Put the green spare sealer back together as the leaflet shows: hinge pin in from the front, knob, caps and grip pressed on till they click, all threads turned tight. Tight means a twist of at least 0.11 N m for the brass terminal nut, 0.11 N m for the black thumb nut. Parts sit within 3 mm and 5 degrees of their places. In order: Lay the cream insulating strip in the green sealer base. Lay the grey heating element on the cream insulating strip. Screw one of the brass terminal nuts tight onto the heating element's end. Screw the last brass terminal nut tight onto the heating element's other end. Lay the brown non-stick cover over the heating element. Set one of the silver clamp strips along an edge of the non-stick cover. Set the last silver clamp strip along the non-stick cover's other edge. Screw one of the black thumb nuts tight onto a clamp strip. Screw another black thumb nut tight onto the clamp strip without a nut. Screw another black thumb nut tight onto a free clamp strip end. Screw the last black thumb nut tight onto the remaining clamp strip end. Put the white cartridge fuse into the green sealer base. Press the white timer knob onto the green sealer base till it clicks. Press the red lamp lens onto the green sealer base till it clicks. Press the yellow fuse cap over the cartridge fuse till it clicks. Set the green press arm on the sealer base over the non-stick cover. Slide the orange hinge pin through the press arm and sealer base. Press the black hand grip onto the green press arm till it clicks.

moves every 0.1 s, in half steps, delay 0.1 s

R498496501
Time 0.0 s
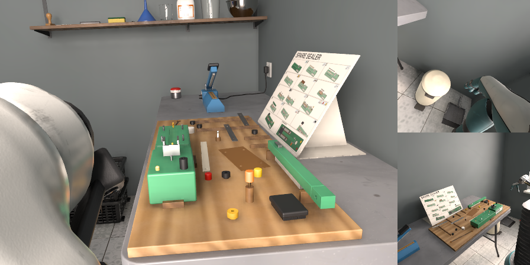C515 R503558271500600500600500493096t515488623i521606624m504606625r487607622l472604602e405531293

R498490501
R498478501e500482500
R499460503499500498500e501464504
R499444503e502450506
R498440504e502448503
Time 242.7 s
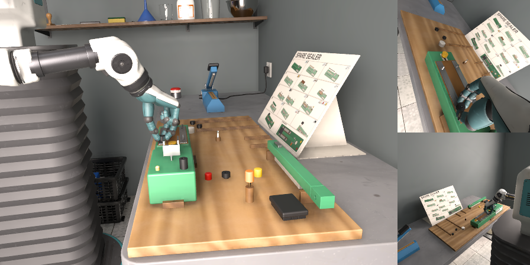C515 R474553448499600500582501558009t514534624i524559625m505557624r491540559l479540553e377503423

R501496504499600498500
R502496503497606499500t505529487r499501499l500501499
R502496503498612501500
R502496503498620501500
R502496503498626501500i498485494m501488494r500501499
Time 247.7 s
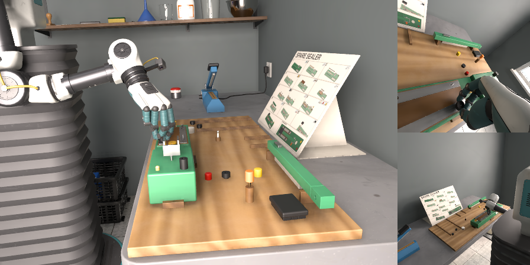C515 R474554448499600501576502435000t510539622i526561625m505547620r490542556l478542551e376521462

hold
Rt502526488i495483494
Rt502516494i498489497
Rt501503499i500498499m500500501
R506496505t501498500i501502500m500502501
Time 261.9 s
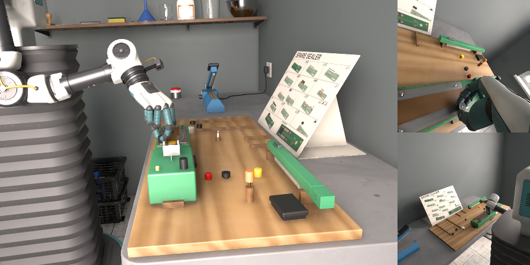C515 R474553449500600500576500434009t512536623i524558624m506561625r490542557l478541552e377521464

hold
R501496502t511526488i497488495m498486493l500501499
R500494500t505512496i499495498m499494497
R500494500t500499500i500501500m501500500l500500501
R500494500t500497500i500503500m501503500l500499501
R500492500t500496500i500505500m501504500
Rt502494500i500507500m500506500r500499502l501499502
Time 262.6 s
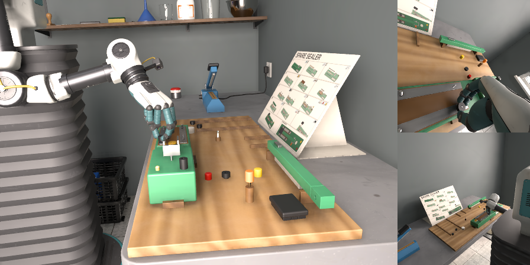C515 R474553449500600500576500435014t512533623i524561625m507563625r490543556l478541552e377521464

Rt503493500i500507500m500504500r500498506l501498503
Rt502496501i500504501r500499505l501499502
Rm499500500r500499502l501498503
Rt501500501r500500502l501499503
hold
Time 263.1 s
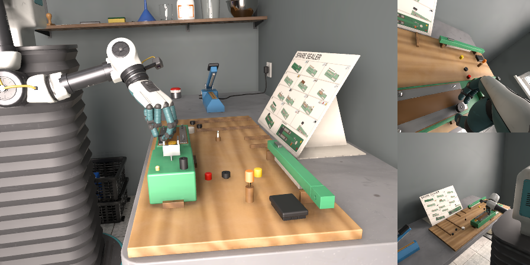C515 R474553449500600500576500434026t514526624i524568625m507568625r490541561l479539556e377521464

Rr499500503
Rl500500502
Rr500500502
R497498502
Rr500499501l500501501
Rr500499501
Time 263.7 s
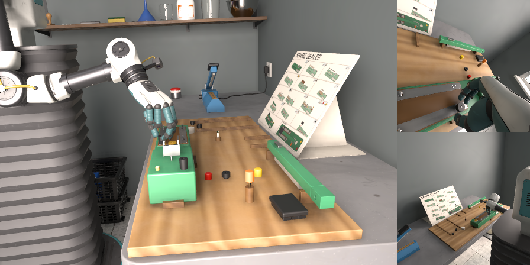C515 R474553449500600500576500434026t515526624i524568626m506567625r490541565l479538559e377521464

R501496502
hold
R501486502
R500468500
R518462487t500498500i499501500m500501500
R544474465500498500500
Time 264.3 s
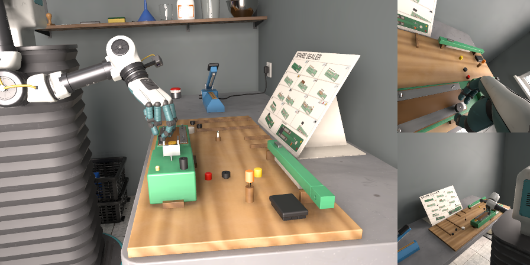C515 R474550449500600500575500434026t515526625i524568626m506567625r490540566l478539560e377521464

R572490443
R589504428m500501500
R596514421
R600518419
R595526422499498498500
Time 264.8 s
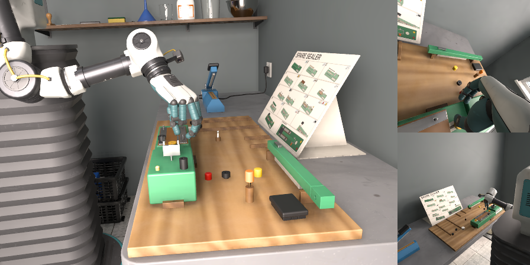C515 R490548437500600500576501435029t515525625i523568626m506569625r490540566l478539560e394515452

R584538432
R566548447
R540548470
R516536489
R502518499
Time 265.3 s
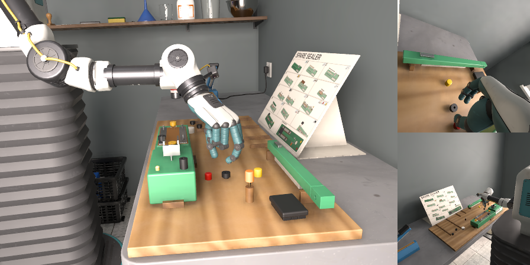C515 R512559419499600501577501436029t515525624i523569626m506569625r490540566l478539560e414506451

hold
hold
hold
R499504503
R501510502500498500500
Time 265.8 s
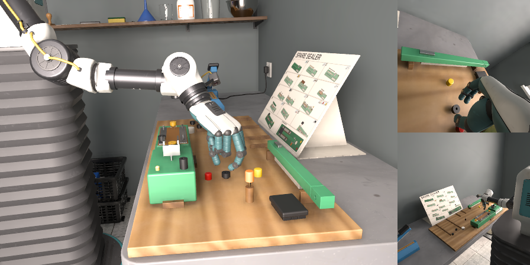C515 R512562419500600500577500436029t515525624i523569626m506569625r490540566l478539560e414506452

R498514501
R498514501
R498516501
R498514501
R497510502
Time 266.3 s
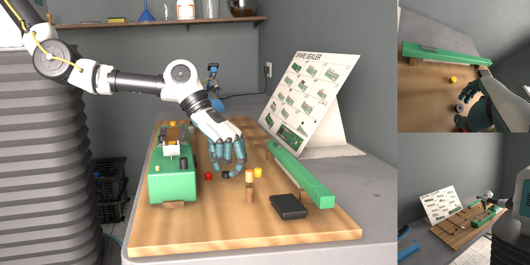C515 R512566419500600500577500436029t515525624i523569626m506569625r490540566l478539560e416505453

hold
hold
Rt500506500i500494500m500496500
hold
Rm500496500
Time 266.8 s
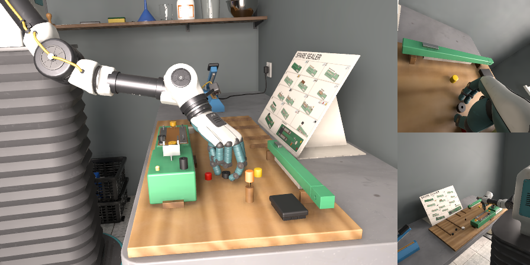C515 R512568419500600500577500436025t515526625i523566626m506567625r490540566l478539560e416505454

Rt500505500i500494500m500496500
Rt500505500i500494500m500496500
Rt500506500i500494500m500496501
Rt500507499i500494499m500495500
Rt500503499i500499499m500495500
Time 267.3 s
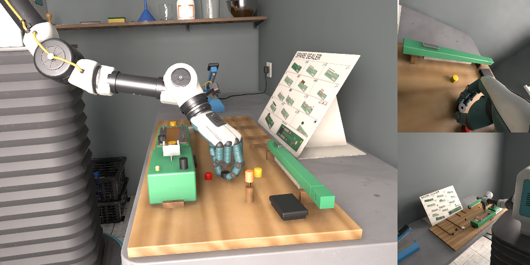C515 R512568419500600500577500436014t515530625i524558626m506561626r490540566l478539560e416505454

Rt500504499i500498499m500499499
Rt501509498i499496499m500498499l500500499
Rt501514496i499494498m500497498r500500497l501500497
Rt501517495i499493498m500495498
Rm500494498r500500497
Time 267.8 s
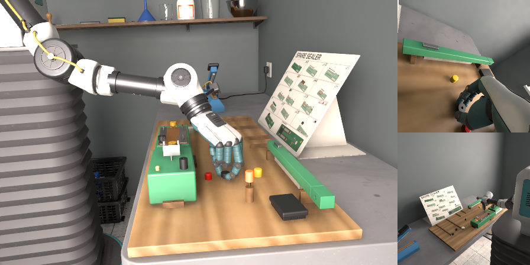C515 R512568419500600500577500436012t515532625i524557626m506560625r490540564l479539558e416505454

Rt502514496r500500497l501500497
R498496501
Rr500500497
Rr500500497l500500498
hold
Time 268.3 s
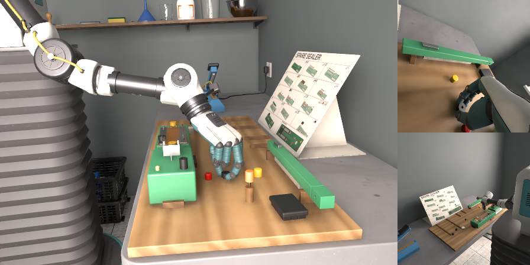C515 R512568419500600500577500436011t515533625i524557626m506560626r490540560l479539555e416505454

hold
Ri498493497m499494497r500501498l500501498
hold
R497496499
Rr499501499l500501499
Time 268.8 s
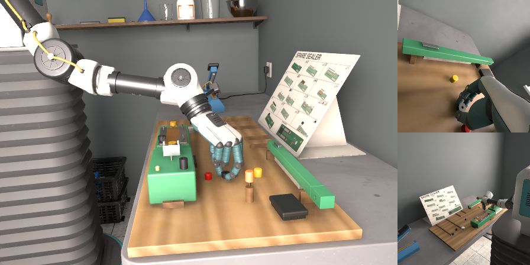C515 R512568419500600500577500436011t515533625i524557625m506560625r490541557l479540552e416505454

hold
hold
R497478502498498501500r500502499l500501500
R498460504498492501500
R496454508499474498500
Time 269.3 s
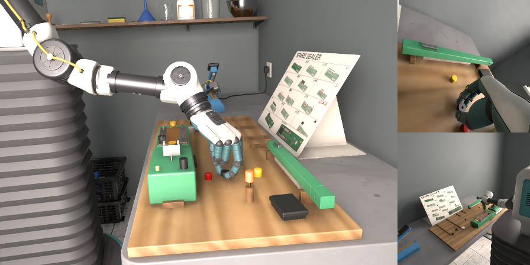C515 R512566419499600500578500437011t515532625i524557625m506559625r490542556l478542551e416505453

R491460511500458500500
R484466516500446500500
R482466523502440499500
R477472530502436499500
R477474533501436502500
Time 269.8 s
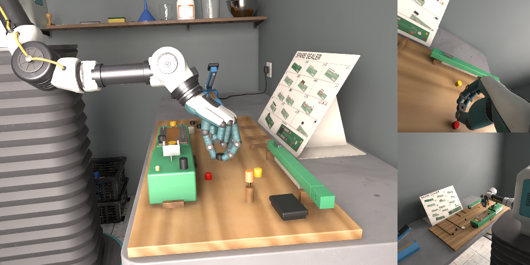C515 R509557422500600499596500474011t515533625i524557625m506559625r490543556l478542551e407507445

R475478534501434502500
R474478533502436499500
R472482534502436499500
R472482534501436502500
R473484535501436502500
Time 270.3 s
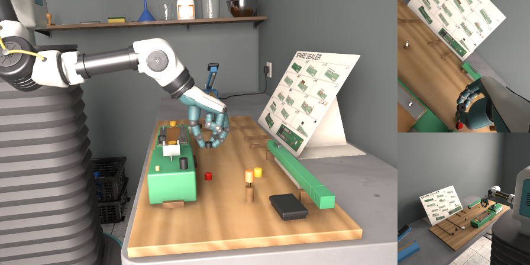C515 R503553430500600499596500529011t515533625i524557625m506559625r490543556l478542551e401505434

R475482534503436501500
R475484534503436501500
R475482534501436502500
R473484535501436502500
R472482534501436502500
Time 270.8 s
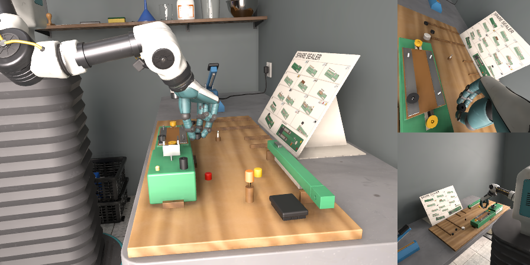C515 R497550439500600499565501576010t515533625i524557625m506559625r490543556l478542551e403501430

R472484534501436502500
R475484534501436502500
R475490534501438502500
R477494533501444502500
R481502525501454502500
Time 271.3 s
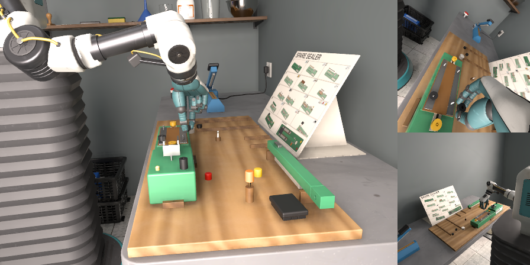C515 R490547447500600499515501599010t515533625i524557625m506559625r490543556l478542551e411499434

R489504515500466500500
R493504507500482500500
hold
hold
hold
R498498501
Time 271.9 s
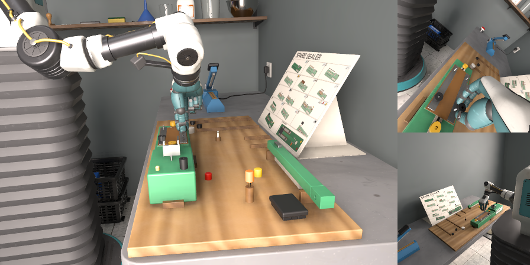C515 R488548449500600500495500600010t515533625i524557625m506559625r490543556l478542551e415499439

R498504504
R498508504
R495508503
R496508501
R496508501
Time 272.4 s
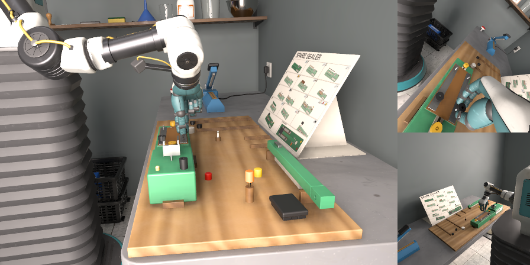C515 R488551449500600500495500600010t515533625i524557625m506559625r490543556l478542551e415500440

R498508501
R499508503
hold
R498500501
hold
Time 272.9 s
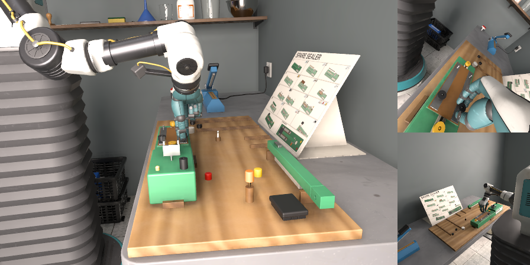C515 R488553449500600500495500600010t515533625i524557625m506559625r490543556l478542551e415500441

hold
R498498501500534500500t502517495i498490497m501494498
R498498501500570500500t503527489i497486494m500489495r500500501
R497498502500588500500t504533485i496482492m500486493
R498498504500590500500t505533485
R498498504500586500500r500500499
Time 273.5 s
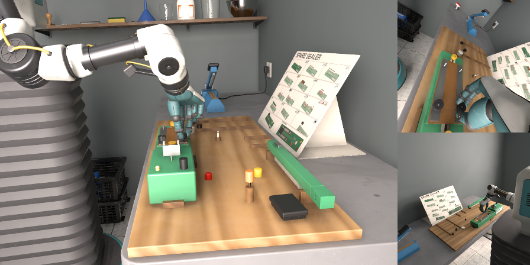C515 R488553449499600499533501594009t514534624i524556625m506559625r490543557l478542551e404503435

R499498506499584498500
R501498504499584498500
R501498504500586500500
R499498503500588500500t509533485
R499498503499590498500
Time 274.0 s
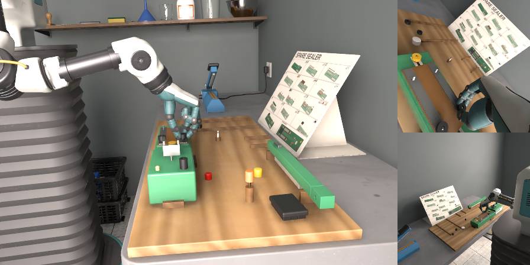C515 R488553450499600500591501541008t512534624i525555625m508560625r490543556l478542551e389510435

R502498503497596499500
R502498503498602501500
R501498502498606501500
R501498502498608501500t510533485m497484492
R501498502498612501500
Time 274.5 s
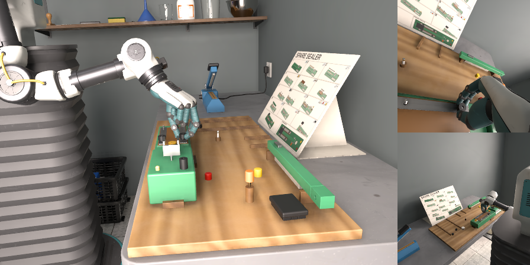C515 R488553450499600501590501457008t513534624i525556625m508560625r490543556l478542551e386518457

R501498502498614501500
R501498502498612501500
R501498502498612501500t505526490i496486495m501490496
R500496500497612502500t501509498i499495499m501497499
R500496500497596502500t499499500i500501500m500502500
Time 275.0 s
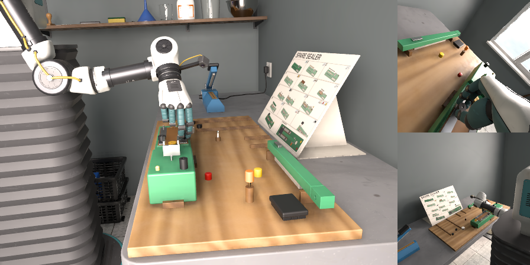C515 R488553450500600502516502401008t516534625i524557626m504558625r490543556l478542551e402516475

R499494503498522501500t499497500i501503500m499503500
R498492504500442500500t501496499i500505499m499505499
R492492503500394500500t501494499i500509499m501508499r500498504l501498502
R493492500499382498500t501496500i499507500m502509500r500499504l500499503
R496494501499380498500t500498500m502504501r500498507l501498506
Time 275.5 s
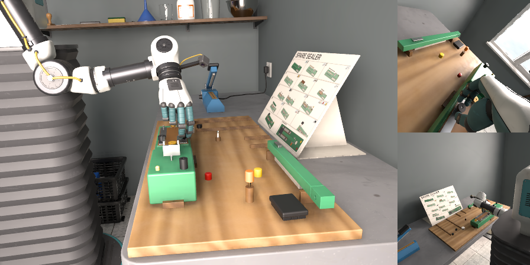C515 R488553450499600501536501407021t515528624i524563625m504565624r490542558l478541552e402516476

R498496501500380500500m502499501l500499503
R499498503500380500500t500501500r500500504l501498503
R499498503502382499500r500500502l501499503
R498496501502386499500r500500502
R498496501502392499500
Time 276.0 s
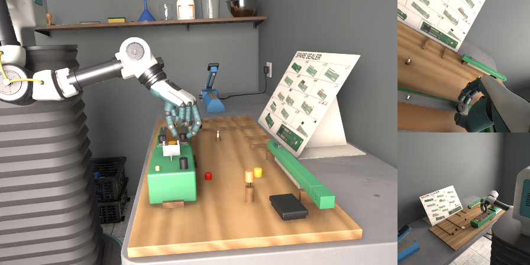C515 R488552450499600499599501484024t515527624i524566625m507566625r490541564l479539558e386518455

R500496500503398501500r500500502
R500498500503404501500
R500496500503408501500
R500496500503412501500
R500498500503412501500
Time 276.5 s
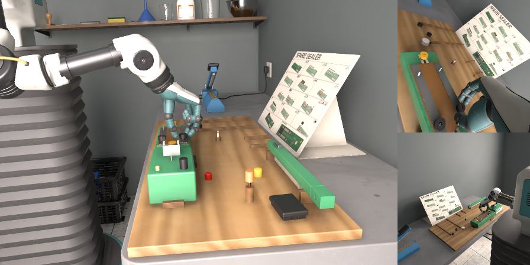C515 R488553449500600499582501558024t515527624i524566625m507566625r490541566l479539559e390508433

R500500500501410502500
R501500502501406502500
R499498503501404502500t500505500i500495500m500495500
R499496503501402502500
R499494503501408502500t500505500i500495500m500495500
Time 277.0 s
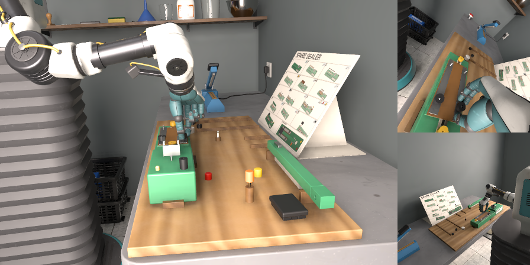C515 R488553449500600500507500600019t515529624i524564626m507564625r490541566l479539559e409502437

R498494504501440502500t500505500i500494500m500495500
R497494502499474503500t499500500i500499500m500495500
Rm500495500
Rt501513496i499493498m499496498r500500499
Rt502523492i498488496m499492495r500500497l500500498
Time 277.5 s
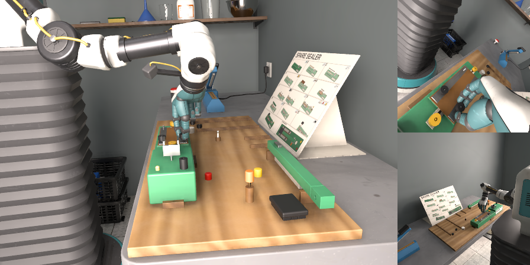C515 R488553450500600500472500596015t515530625i524561626m507559626r490541566l479539559e423497446

R497496499500520500500t502519494i498490497m499494496
R496496501500556500500t502520493i498490496m500492496r500500497l501500497
R496496501499586498500t503523491i498488495m500492496r500500497l501501497
R495496503499596498500t504525490i497486495m500490495
R497496502500596500500t505528488i497485494m499488494r500500497l500500498
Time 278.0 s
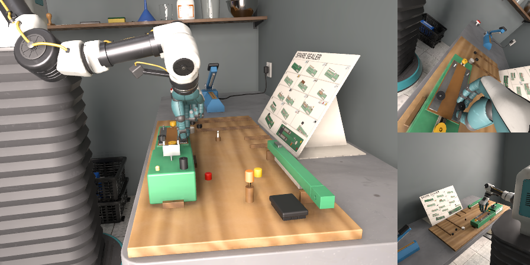C515 R488553449500600499513501599009t513534624i525559625m506559625r490541562l480539556e413501439

R498496504502596499500t507530487i496484494m499486493r500500497l500500498
R498496504502594499500l500500498
R498496504499590498500r500501497l500501498
R501496504499590498500t507530486
R501496504499592498500
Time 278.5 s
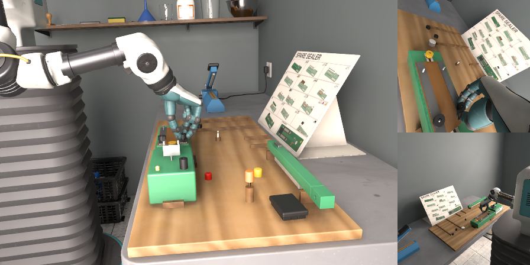C515 R488553449499600500581501559009t514535624i523559626m505558624r491541558l479540553e392507432

R501496504499596498500i497483493r499501498l500501499
R501496504499602498500
R501496504497608499500
R502496503498614501500
R502496503498618501500
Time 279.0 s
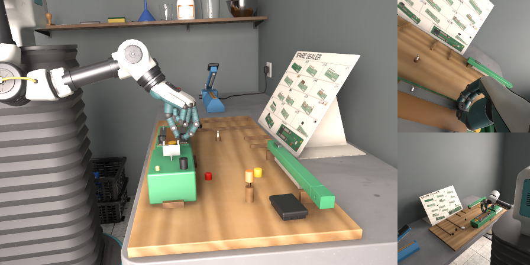C515 R488553449500600501597501476009t514535624i523560626m505558624r490542556l478541551e384517450

R501496502498618501500
R501496502497620502500
R501496502497620502500
R501496502497620502500t503516495i499491497m501494497
R501496502498618501500t500501500i500501500m500500501
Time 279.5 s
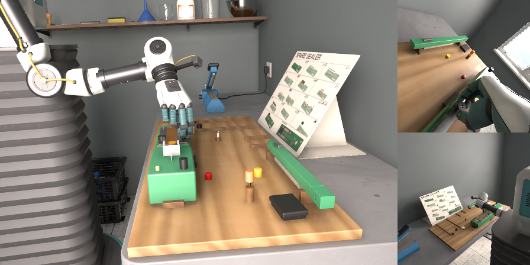C515 R488553450500600501529501404009t514534624i523559626m505557624r490542556l478541551e398517474

R501492502t500498500i500502500m500502500
R501492502498482501500t501497500i500505500m499504500
R498492501499414503500t502494499i500507500m500506499r500499502l500499502
R496492501498386501500i500505500m501507500r500497503l501498503
R496494501500380500500t501497500r500499506l500499505
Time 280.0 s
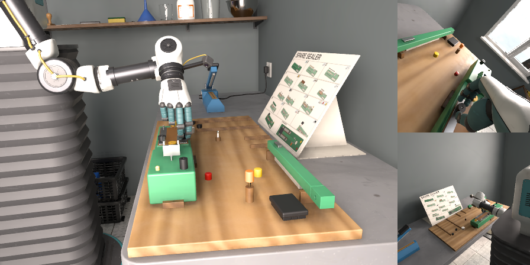C515 R488553450500600501515501401018t514530624i524564626m505562625r490542556l478541551e404515477

R497496502500380500500m501502501
R498496501500378500500r500500503l500500502
R499498503502380499500r500500502l500500502
R499498503502384499500r500500502
R498498501502388499500r500500502
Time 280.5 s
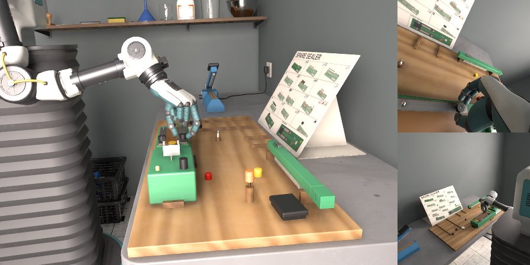C515 R488552449499600499596501473024t515527624i524566626m506567626r490540563l478539557e387519458

R498496501502394499500r500500502l501500502
R498496501503400501500r500500502
R499498503503406501500
R500498500503410501500
R500498500503410501500
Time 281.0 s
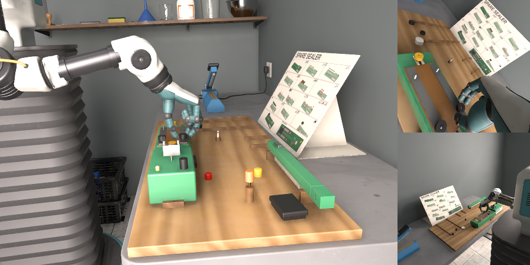C515 R488553450500600499582500558024t515527624i524566626m506567626r490540566l479539559e389509434

R500498500501410502500
R501500502501408502500
R501498502501404502500
R499496503501402502500t500505500i500494500m500494500
R499496503501402502500
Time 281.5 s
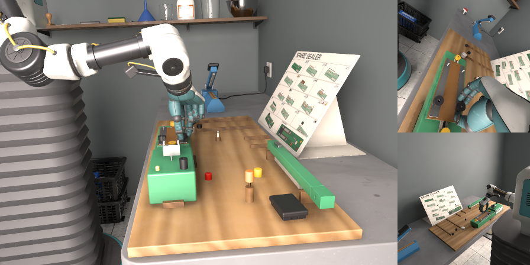C515 R488553449501600499515501599024t515527624i524566626m506566626r490540566l479539559e407503436

R498496504501422502500i500494500m500494500
R498494504501458502500t500504500i500498499m500494499
Rt500499500m500494500
R496494501m500494500
Rt501512496i499493498m500495497r500500499
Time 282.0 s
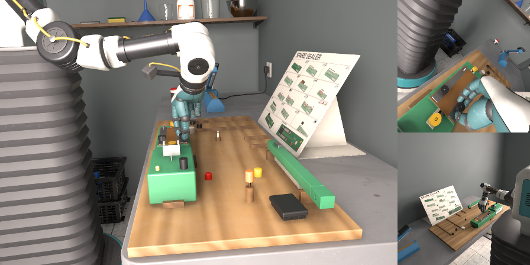C515 R488553449500600501472499596014t515530625i524561625m506559626r490540566l479539559e423497446

R497496499498506501500t502523492i498489497m500491494r500500497l500500497
R497498499498538501500t503529489i498486496m500488492
R497496499498574501500t503525491i498488496r500500497l501500497
R494496502500592500500t503525490i497486494r500500497l501501498
R494496502500598500500t505527488i496484493m498487493l501501498
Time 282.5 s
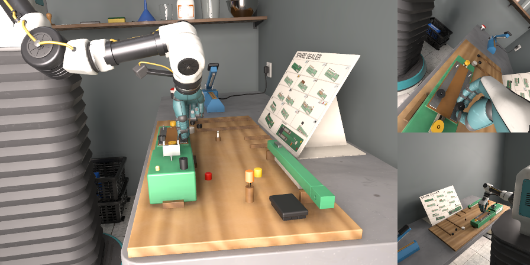C515 R489553449499600499504501600010t514534624i524560625m507557625r490540562l479539556e416500441

R494496502502596499500t505529487r500500497l500500498
R495496503502594499500t506530487i497482493m499486493l500500498
R496496505499592498500r500501497l500500498
R496496505499590498500
R495496506500590500500t507529487r500501498l500501498
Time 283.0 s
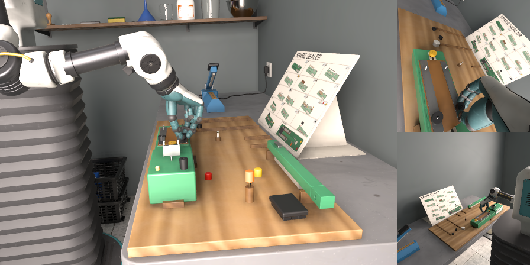C515 R488553449499600499576501565009t513534624i524559625m507557625r490541559l479540553e394506432

R495496506500594500500
R497496507500600500500r500501498
R497496507499606498500
R497496507499612498500
R498496508497616499500
